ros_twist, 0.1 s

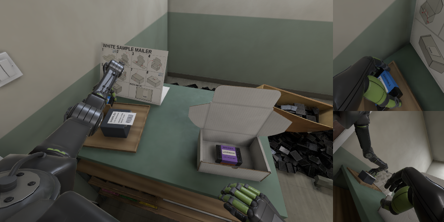R 278 -62 956, 25 78 -57, 17 54 82, 26, tips 15 26 124, 21 67 125, 4 67 125, -12 68 122, -27 71 110. L 521 617 912, -2 0 -100, 27 -96 0, 83, tips 17 0 125, 22 -89 127, 4 -107 125, -14 -103 121, -28 -98 106. Base. Head 26 44. Camera 96 38 1431, 64 31 -70, 44 -90 0

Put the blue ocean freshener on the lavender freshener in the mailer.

right_twist: {linear: {x: 0.000, y: 0.000, z: 0.000}, angular: {x: 0.00, y: 0.00, z: 0.00}}
right_gripper: {position: 0.026}
right_thumb: {thumb_x: 0.000, thumb_y: 0.000, thumb_z: 0.000}
right_index: {index_x: 0.000, index_y: 0.000, index_z: 0.000}
right_middle: {middle_x: 0.000, middle_y: 0.000, middle_z: 0.000}
right_ring: {ring_x: 0.000, ring_y: 0.000, ring_z: 0.000}
right_little: {little_x: 0.000, little_y: 0.000, little_z: 0.000}
left_twist: {linear: {x: -0.003, y: -0.001, z: 0.237}, angular: {x: 0.00, y: 0.00, z: 0.00}}
left_gripper: {position: 0.068}
left_thumb: {thumb_x: 0.000, thumb_y: 0.000, thumb_z: 0.000}
left_index: {index_x: 0.004, index_y: -0.014, index_z: -0.005}
left_middle: {middle_x: 0.000, middle_y: 0.000, middle_z: 0.000}
left_ring: {ring_x: 0.002, ring_y: -0.015, ring_z: -0.004}
left_little: {little_x: 0.000, little_y: 0.000, little_z: 0.000}
cmd_vel: {linear: {x: 0.000, y: 0.000}, angular: {z: 0.00}}
head: {pan: 0.00, tilt: 0.00}
